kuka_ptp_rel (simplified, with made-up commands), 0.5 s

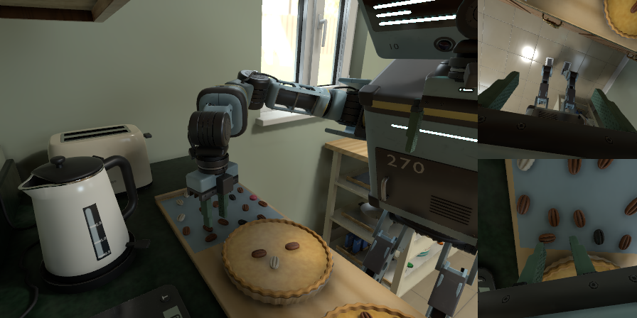R joints 132 36 -112 78 106 -82 119, 592 -255 63, -1 0 -100, -99 -17 1, 37. L joints 145 28 -80 115 -56 99 -88, 339 82 251, 0 0 -100, 0 -100 0, 110. Torso joints 420. Base. Camera 875 186 413, -58 -73 -37, -78 63 -1

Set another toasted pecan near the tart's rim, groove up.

R: PTP_REL {A1 -1.99, A2 2.26, A3 -0.92, A4 -1.28, A5 -1.13, A6 1.48, A7 2.47}
L: PTP_REL {A1 -0.22, A2 0.01, A3 -0.15, A4 0.13, A5 -0.14, A6 -0.17, A7 0.01}
SET_torso({t1 1.3})
